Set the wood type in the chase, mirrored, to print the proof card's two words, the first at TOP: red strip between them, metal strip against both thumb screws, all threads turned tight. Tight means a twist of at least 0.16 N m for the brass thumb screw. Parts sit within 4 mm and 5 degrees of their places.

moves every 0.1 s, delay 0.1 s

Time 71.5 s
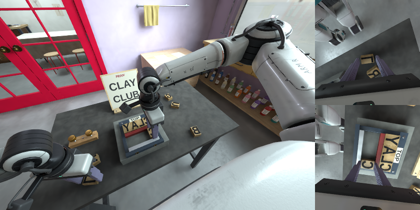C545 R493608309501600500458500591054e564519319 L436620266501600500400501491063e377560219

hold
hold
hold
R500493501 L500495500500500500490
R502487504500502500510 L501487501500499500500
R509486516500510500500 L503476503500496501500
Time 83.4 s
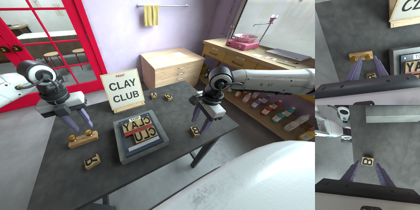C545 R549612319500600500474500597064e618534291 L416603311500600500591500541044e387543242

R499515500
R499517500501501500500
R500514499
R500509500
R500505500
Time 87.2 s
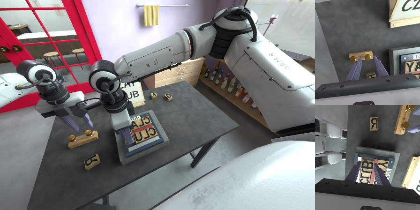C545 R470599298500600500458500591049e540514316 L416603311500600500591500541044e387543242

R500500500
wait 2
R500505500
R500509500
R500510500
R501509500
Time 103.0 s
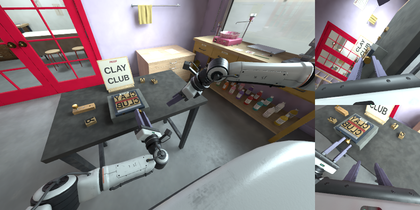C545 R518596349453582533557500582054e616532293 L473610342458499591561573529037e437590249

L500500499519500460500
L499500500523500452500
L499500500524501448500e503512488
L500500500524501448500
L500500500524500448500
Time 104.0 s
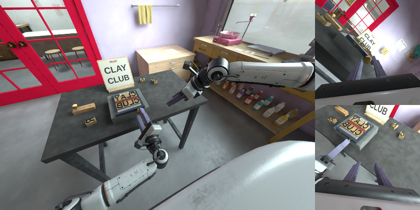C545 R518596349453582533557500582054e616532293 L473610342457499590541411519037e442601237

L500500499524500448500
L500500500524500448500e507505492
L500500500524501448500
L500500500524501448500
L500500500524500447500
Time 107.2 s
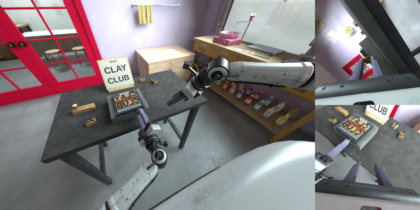C545 R518596349453582533557500582054e616532293 L473610342458501591447581475027e449608226

L500498500477500553500
L500498500477500553500
L500498500477499553500e494494510
L500498500477500553500
L501498500477500553500
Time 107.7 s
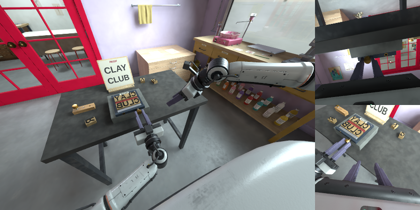C545 R518596349453582533557500582054e616532293 L473610342458501591409497458027e446605231

L501498500477499553500e494493511
L501498500477500552500
L501498500477500552500
L501498500477500553500e494491513
L501498500477500553500
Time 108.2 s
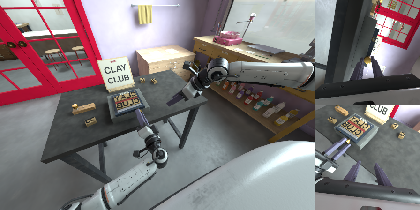C545 R518596349453582533557500582054e616532293 L473610342457501590469406486027e442602236

L501498500477500553500
L501499500477500553500e494489513
L501499500477500553500
L501499500477500553500
L501499500477500552500e495487514
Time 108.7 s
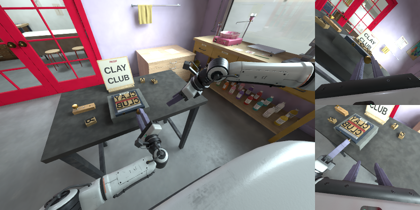C545 R518596349453582533557500582054e616532293 L473610342457500590561426529027e439596243

L501499500476500552500
L501499500476500553500
L501499500476500553500
L502499500477500551500e498482515
L502499500480500544500
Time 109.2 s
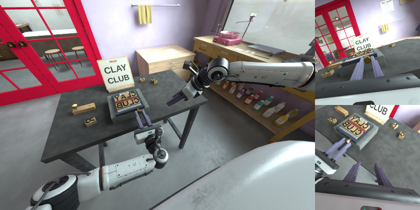C545 R518596349453582533557500582054e616532293 L473610342458500591587526541027e436589250

L501499500484500535510
L501499500491500521500
hold
hold
hold
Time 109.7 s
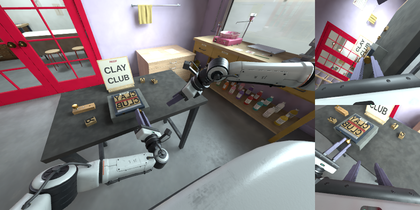C545 R518596349453582533557500582054e616532293 L473610342458500591560575528027e436583254

hold
L499502500501500497500
L500501500506500486500
L500500500513500472500
L500500500519500459500
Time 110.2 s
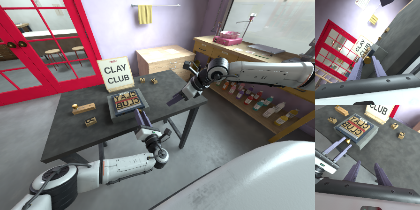C545 R518596349453582533557500582054e616532293 L473609342458500591567568531037e436584254

L499500500523500451500
L499500499524501449500e501514487
L499500499524501449500
L500500500524500448500
L500500500524500447500
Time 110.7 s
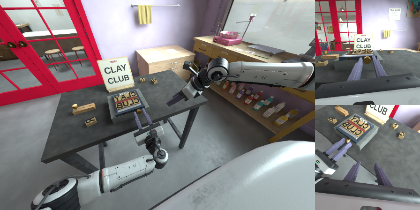C545 R518596349453582533557500582054e616532293 L473610342458499591588477541037e437593247

L500500500525500448500e505511488
L500500500525500448500
L500500500524501448500
L500500500524501448500
L500500500524500448500e506508490
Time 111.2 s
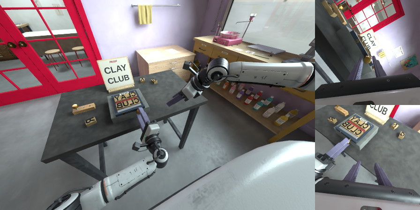C545 R518596349453582533557500582054e616532293 L473610342457500590522403510037e440599239

L500500500524500448500
L500499500524500448500
L500500499524500448500
L501500500525501448500e506505491
L501500500525501448500
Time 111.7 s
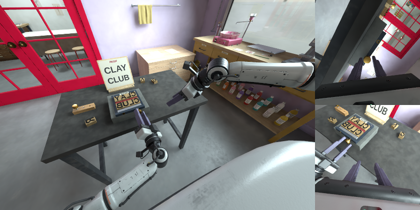C545 R518596349453582533557500582054e616532293 L473609342457500590433433468037e444604233

L500500500524500447500
L500501500524501447500e506505492
L500500500524501448500
L499500500524500448500
L500499500524500448500e506503494
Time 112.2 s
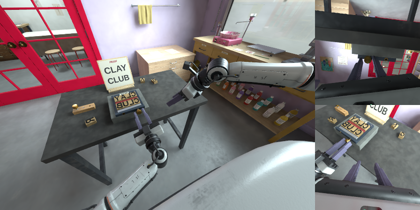C545 R518596349453582533557500582054e616532293 L473610342458500591415535461037e448607229

L500500500524501449500
L500500500521501455500
L500500499516500465478
L501500500509500480500
hold
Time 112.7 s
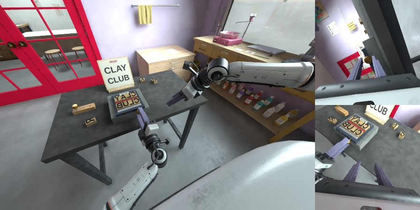C545 R518596349453582533557500582054e616532293 L473610342458500591477597489037e451608225

hold
hold
L500498500
hold
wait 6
L499497500494500515500
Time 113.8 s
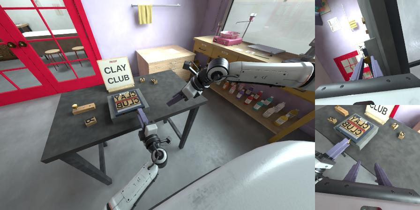C545 R518596349453582533557500582054e616532293 L473610342458501591482598491026e452608225

L499497500487500530500e494498506
L500497500482500541500
L500497500479500549500
L500497500477500552500e493496509
L500497500477500553500
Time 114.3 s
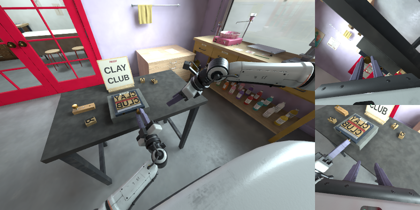C545 R518596349453582533557500582054e616532293 L473610342458501591433567468026e449607227

L500497500477500553500
L500497500477500553500e493494510
L500497500477500553500
L500497500477500553500
L500497500477500552500e493493512
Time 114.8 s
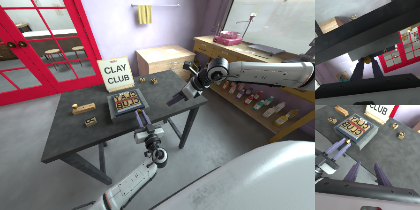C545 R518596349453582533557500582054e616532293 L473610342458501591415465461026e445605231

L501497500477500552500
L501497501477500553500
L501497501477500553500e493491512
L501497501477500553500
L501498501477500553500
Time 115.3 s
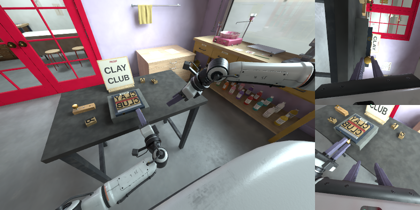C545 R518596349453582533557500582054e616532293 L473610342457501590488401495026e442601237

L501498500477500552500e493489513
L501498500477500552500
L501498500476500553500
L501498500476500553500
L501498500477500553500e495485515
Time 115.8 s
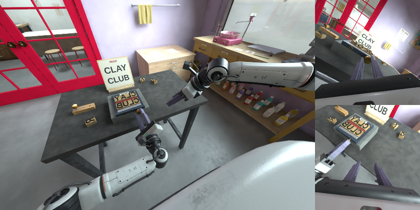C545 R518596349453582533557500582054e616532293 L473610342457500590574443535026e438595244

L501499500477500552500
L501499500476500552500
L501499500477500551500
L501499500480500545500
L501499500484500536511e500486512
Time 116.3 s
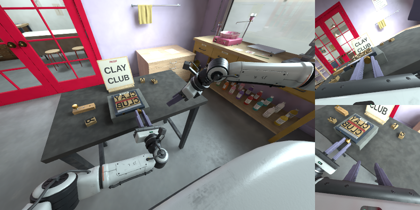C545 R518596349453582533557500582054e616532293 L473610342458500591581545538026e436588251

L501499500491500521500
hold
hold
hold
hold
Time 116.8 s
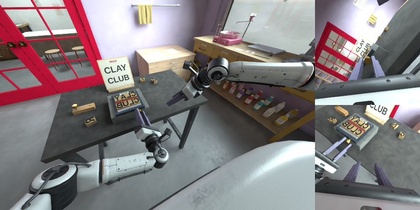C545 R518596349453582533557500582054e616532293 L473609343458499591560575528038e436583255

L499502500501500497500
L499501500506500486500
L499500500513500472500
L499500500519500459500
L499501499522500452500
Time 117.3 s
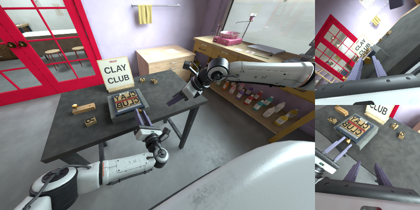C545 R518596349453582533557500582054e616532293 L473609343458499591575557535037e436586253

L500501499524501449500
L500500500525501448500e503513487
L500499500524500448500
L500499500524500448500
L500500500524500448500
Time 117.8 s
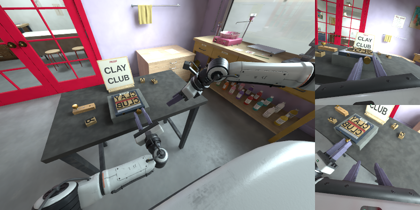C545 R518596349453582533557500582054e616532293 L473609343457499590582457538037e438594245

L499500500525500448500e505510489
L500500500525501448500
L500500500524501448500
L500500499524500448500
L500500500524500447500e507507490
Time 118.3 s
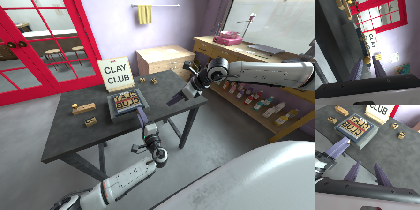C545 R518596349453582533557500582054e616532293 L473609343457500590503400501037e441600238

L500500500524501447500
L500499500525501448500
L500500500524500448500
L501500500524500448500e506505493
L500500500524500448500
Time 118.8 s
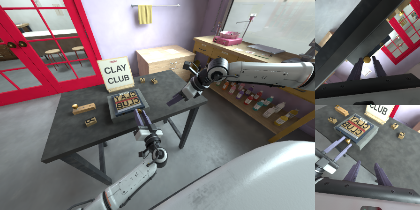C545 R518596349453582533557500582054e616532293 L473609343457500590421451463037e445605232

L499500500524501448500
L500500500525501448500
L500500500524500448500e506503493
L501500500524501447500
L500499500524501449500
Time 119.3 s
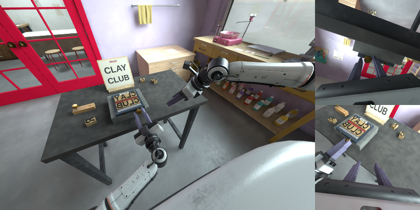C545 R518596349453582533557500582054e616532293 L473609343458500591424554464037e449607228

L500501499521500455500
L500500500516500465478
L500500500509500480500
hold
hold
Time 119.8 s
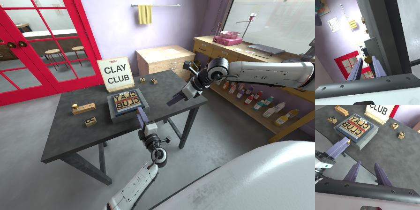C545 R518596349453582533557500582054e616532293 L473609343458500591482598491037e452608225

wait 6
L501497500
hold
hold
L501497500494500514500e495498505
L501497500487500530500
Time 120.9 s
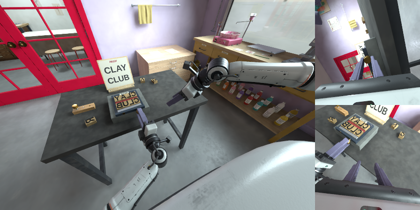C545 R518596349453582533557500582054e616532293 L473610342458501591482598491027e452608224

L501497500482500542500
L501497500478500549500
L501497500477500552500e492496508
L501498500476500553500
L501498500476500553500
